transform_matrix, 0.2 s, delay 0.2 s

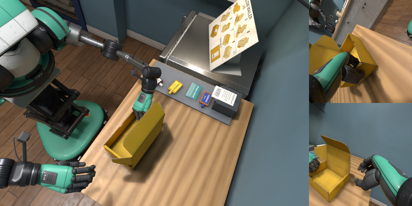R 602 -222 1071, 28 52 -81, 93 7 37, 28, tips 15 25 124, 21 68 125, 4 68 125, -12 69 122, -28 71 109. L 636 103 904, 29 -6 -96, 17 99 -1, 6, tips 16 -36 124, 20 -57 125, 4 -57 125, -13 -56 121, -27 -56 109. Base. Camera 815 -237 1724, -17 45 -87, 88 46 6
right matrix: -0.247 0.927 0.282 0.602 0.853 0.069 0.517 -0.222 0.460 0.369 -0.808 1.071; gripper: 0.028; thumb: 0.015 0.025 0.124; index: 0.021 0.068 0.125; middle: 0.004 0.068 0.125; ring: -0.012 0.069 0.122; little: -0.028 0.071 0.109
left matrix: -0.943 0.171 0.285 0.636 0.161 0.985 -0.058 0.103 -0.291 -0.009 -0.957 0.904; gripper: 0.006; thumb: 0.016 -0.036 0.124; index: 0.020 -0.057 0.125; middle: 0.004 -0.057 0.125; ring: -0.013 -0.056 0.121; little: -0.027 -0.056 0.109
base: 0.000 0.000 0.000

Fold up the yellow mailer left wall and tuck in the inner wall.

right matrix: -0.247 0.927 0.282 0.602 0.853 0.070 0.518 -0.222 0.460 0.369 -0.807 1.071; index: 0.020 0.068 0.125; little: -0.027 0.071 0.109
left matrix: -0.941 0.171 0.293 0.637 0.163 0.985 -0.050 0.104 -0.297 0.001 -0.955 0.904; gripper: 0.008; thumb: 0.016 -0.035 0.123; index: 0.021 -0.059 0.125; middle: 0.004 -0.060 0.124; ring: -0.013 -0.059 0.121; little: -0.027 -0.058 0.109
